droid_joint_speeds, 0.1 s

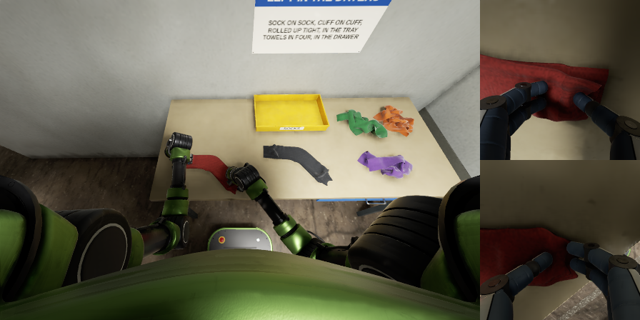R joints -38 -10 108 6 -60 166, 382 16 839, 2 -5 -100, -65 -76 3, 19, tips 0 -18 143, 12 17 145, -12 19 145. L joints 3 3 95 -36 -88 -94, 514 298 841, 12 -7 -99, 3 100 -7, 32, tips 0 25 144, 12 -23 146, -12 -24 146. Torso joints 688. Base. Head 0 63. Camera 96 1 1674, 45 0 -89, 0 -100 0

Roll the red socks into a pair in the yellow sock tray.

[0.00, -0.01, 0.00, 0.00, 0.00, -0.01, 0.67, 0.000, -0.010, 0.001, 0.000, 0.000, 0.000, 0.000, 0.000, 0.000, 0.02, 0.00, -0.01, 0.00, 0.01, -0.01, 0.76, 0.000, 0.000, 0.000, 0.000, 0.000, 0.000, 0.000, 0.000, 0.000, 0.000, 0.000, 0.000, 0.00, 0.00, 0.00]
